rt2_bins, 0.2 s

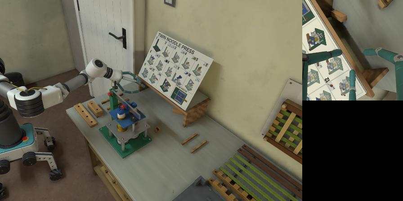R 850 -399 144, 82 -12 -56, -24 82 -52, 55, tips 0 -34 200, 30 17 199, -30 17 200. Base. Camera 428 -1380 929, 35 68 -64, 90 -43 4

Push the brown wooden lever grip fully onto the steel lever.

0 132 111 113 134 130 111 174 128 128 128 128 128 128 128 128 128 128 128 128
